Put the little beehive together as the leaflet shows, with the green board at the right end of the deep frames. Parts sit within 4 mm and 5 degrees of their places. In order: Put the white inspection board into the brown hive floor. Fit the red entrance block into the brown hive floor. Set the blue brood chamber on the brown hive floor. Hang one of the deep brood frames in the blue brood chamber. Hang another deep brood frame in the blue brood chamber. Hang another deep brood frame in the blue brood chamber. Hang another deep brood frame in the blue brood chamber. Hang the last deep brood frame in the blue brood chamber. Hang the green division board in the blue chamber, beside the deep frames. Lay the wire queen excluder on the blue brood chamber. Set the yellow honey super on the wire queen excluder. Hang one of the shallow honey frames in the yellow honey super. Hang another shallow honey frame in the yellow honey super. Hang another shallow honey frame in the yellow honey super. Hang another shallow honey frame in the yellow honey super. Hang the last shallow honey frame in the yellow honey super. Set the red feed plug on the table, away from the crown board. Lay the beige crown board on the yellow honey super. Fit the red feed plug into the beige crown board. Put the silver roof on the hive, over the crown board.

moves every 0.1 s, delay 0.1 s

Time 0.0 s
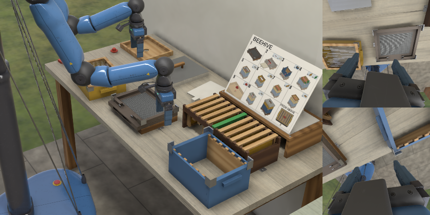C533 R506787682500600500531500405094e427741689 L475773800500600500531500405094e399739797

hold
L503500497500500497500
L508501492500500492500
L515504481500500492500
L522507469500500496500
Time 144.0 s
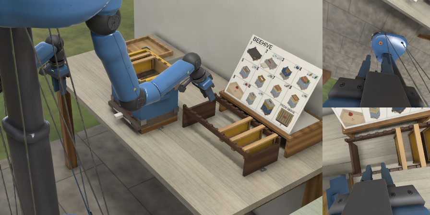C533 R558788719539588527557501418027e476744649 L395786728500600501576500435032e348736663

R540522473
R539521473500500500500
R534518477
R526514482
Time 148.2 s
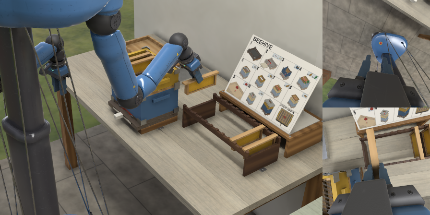C533 R541768730540588526556500417019e474743653 L395786728500600501576500435032e348736663

R457476527
R457477527
R456480527
R455486528
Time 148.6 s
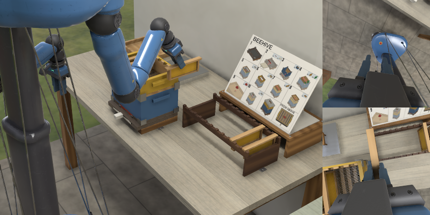C533 R522758742539588526556500417019e471742660 L395786728500600501576500435032e348736663

R454492529
R453497529
R453501529
R453504529
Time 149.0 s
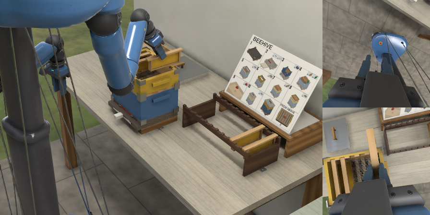C533 R502755755539588526556500417019e465739668 L395786728500600501576500435032e348736663

R454505528
R460506524
R469506519
R483503510
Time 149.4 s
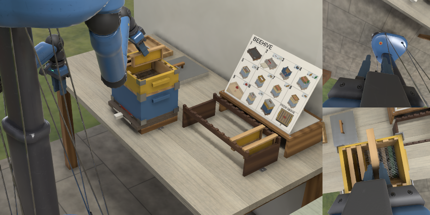C533 R484757767539588526556500417019e459735676 L395786728500600501576500435032e347736663

R495501503
hold
hold
hold
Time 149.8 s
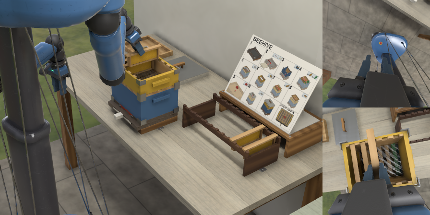C533 R481758768539588526556500417019e457734678 L395786728500600501576500435032e348736663

hold
R500516499
R500532499
R501536499
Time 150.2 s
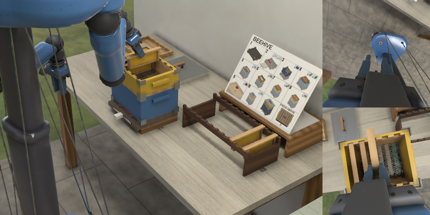C533 R481763768539588526556500417019e457735677 L395786728500600501576500435032e348736663

R500531499
R500525499
R500518500
R500510500
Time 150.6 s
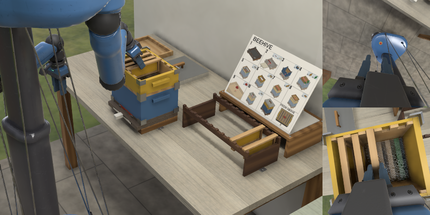C533 R481776768539588526556500417019e457737674 L395786728500600501576500435032e348736663

hold
hold
R500501499500500500510
R500501500500500500508
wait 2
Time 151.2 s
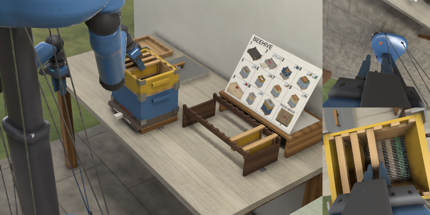C533 R481777768539588527556500417019e457737673 L395786728500600501576500435032e348736663

R500501500
hold
R500497500
R500485499
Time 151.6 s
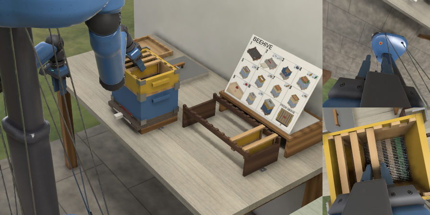C533 R481778768539588527556500417027e457737673 L395786728500600501576500435032e348736663

R502473498
R516474488
R533482477
R543493470
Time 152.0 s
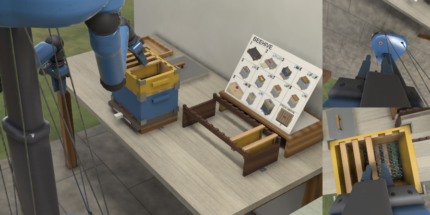C533 R486768765539588527556500417027e458737673 L394786728500600500576500435032e348736663

R546500468
R546503467
R545503468
R545505469
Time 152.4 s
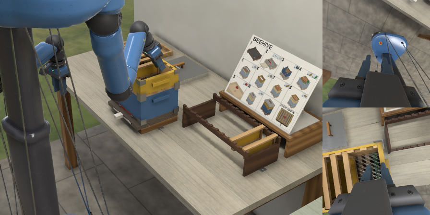C533 R506768750539588527556501417027e464742663 L395786728500600501576500435032e348736663

R545507469
R544511469
R544515469
R543518469
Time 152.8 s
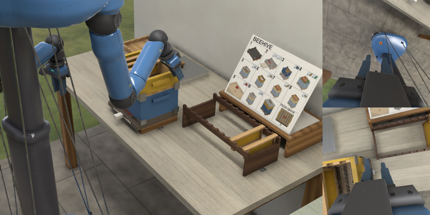C533 R525772736539588527556500417027e468744654 L395786728500600501576500435032e348736663

R543518470
R543518470
R542518470
R542519470
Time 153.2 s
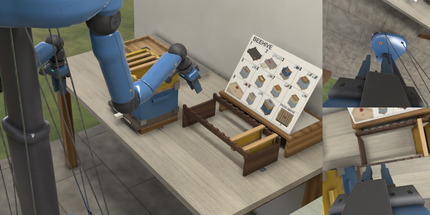C533 R544780722539588527556500417027e470745648 L395786728500600501576500435032e348736663

R543518470
R543517470
R543518470
R543518470
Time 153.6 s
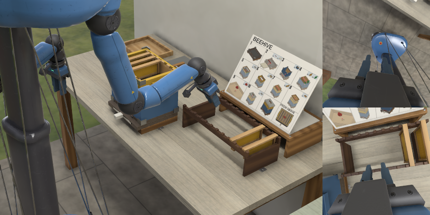C533 R563788709539588527556500417027e476745645 L395786728500600501576500435032e348736663

R543518470
R543517470
R542517471
R536515475
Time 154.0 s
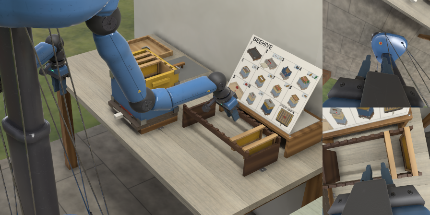C533 R582796695539588527556501417027e485742645 L395786728500600501576500435032e348736663

R528512480
R516506488
hold
hold
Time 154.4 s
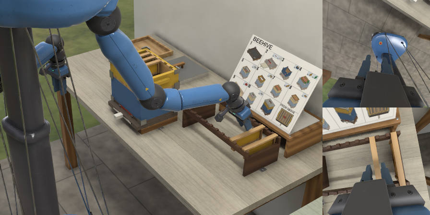C533 R592801687539588527556500417027e494739644 L395786728500600501576500435032e348736663

hold
hold
hold
R501514502
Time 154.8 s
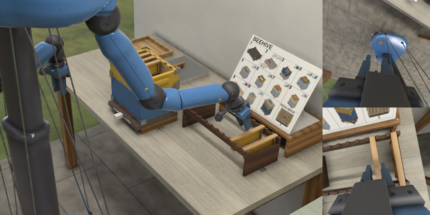C533 R592801687539588527556500417027e494739644 L395786728500600501576500435032e348736663

R501527503
R501529502
R500524500
R500514499
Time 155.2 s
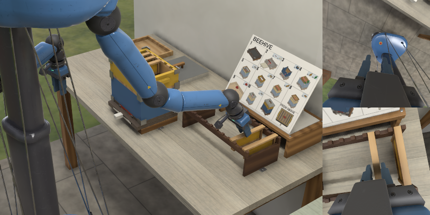C533 R592811688539588527556500417027e497737645 L395786728500600501576500435032e348736663

R499504499
hold
R499500500500500500473
hold
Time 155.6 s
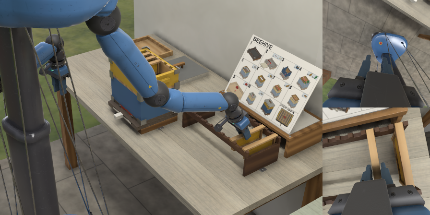C533 R592813688539588527556500417027e498737646 L395786728500600501576500435032e348736663

hold
hold
hold
hold
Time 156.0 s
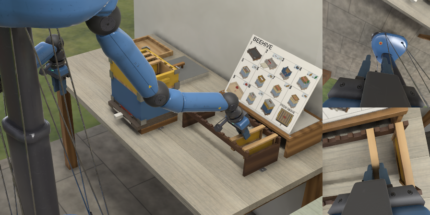C533 R592814688539588527556500417019e498737646 L395786728500600501576500435032e348736663

R500497500
R500487500
R500474500
R500462500
R498455501
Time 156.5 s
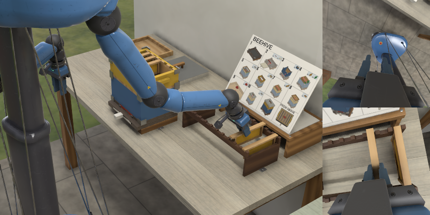C533 R592808688539588527556500417019e496738645 L395786728500600501576500435032e348736663

R486458509
R474465518
R464473524
R460478527
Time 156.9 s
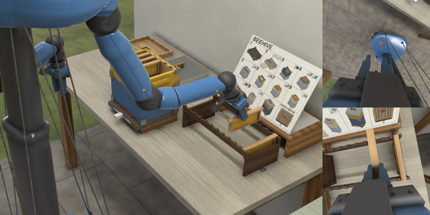C533 R586790692539588526556500417019e490741645 L395786728500600501576500435032e348736663

R458481527
R458481528
R459481528
R458481528
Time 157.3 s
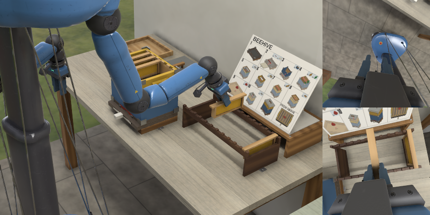C533 R569781704539588526556500417019e480744645 L395786728500600501576500435032e348736663

R458481527
R458481527
R459481528
R459481528
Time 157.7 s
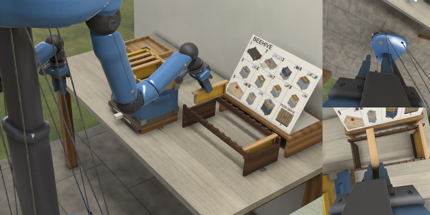C533 R550772716539588526556500417019e473745647 L395786728500600501576500435032e348736663

R459481528
R458481527
R458481527
R459481527
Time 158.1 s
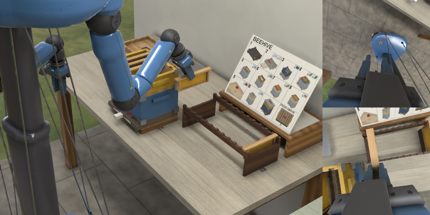C533 R532764728539588526556500417019e470745651 L395786728500600501576500435032e348736663

R459482528
R458484528
R457490528
R456496529
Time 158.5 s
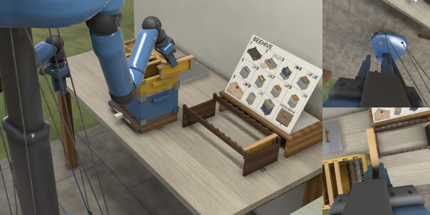C533 R514756741539588526556500417019e467743659 L395786728500600501576500435032e348736663

R456501529
R458505527
R464507524
R472507518
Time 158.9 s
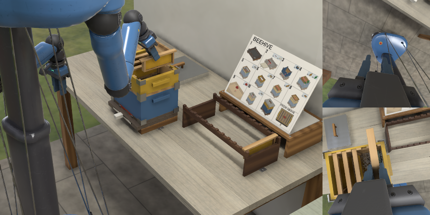C533 R495756754539588526556500417019e462740668 L395786728500600501576500435032e347736663

R484504510
hold
hold
hold
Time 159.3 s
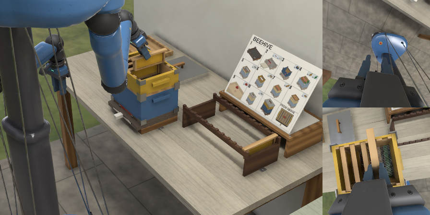C533 R487758759539588526556500417019e459739671 L395786728500600501576500435032e348736663

hold
hold
R498516499
R498532499500500499500
